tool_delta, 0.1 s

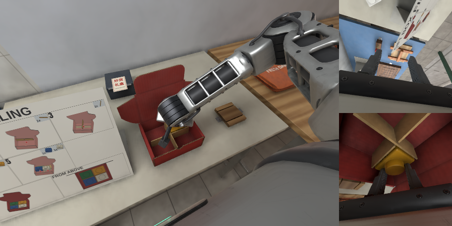R 29 466 331, 9 87 49, -98 0 19, 41. L -490 171 181, -30 94 -16, 47 0 -88, 60. Base. Head -26 52. Camera 528, 0 79 62, 100 0 0

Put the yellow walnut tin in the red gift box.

R500500500500500500513 L500500500 B500500500
